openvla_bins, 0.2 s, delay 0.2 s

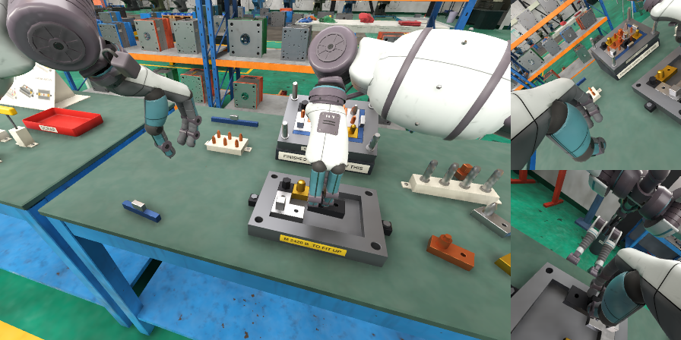R 129 46 466, 0 79 61, -29 58 -76, 7, tips 21 43 153, 34 71 155, 9 71 154. L -161 -56 485, 0 79 61, -45 54 -71, 28, tips 21 -34 153, 34 -83 154, 9 -82 154. Base. Camera 424, 0 -79 -61

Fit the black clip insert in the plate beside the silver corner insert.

128 128 128 128 128 128 0 128 128 128 128 128 128 128 128 128 128 128 128 128 128 128 60 128 128 128 128 128 128 128 128 128 128 128 128
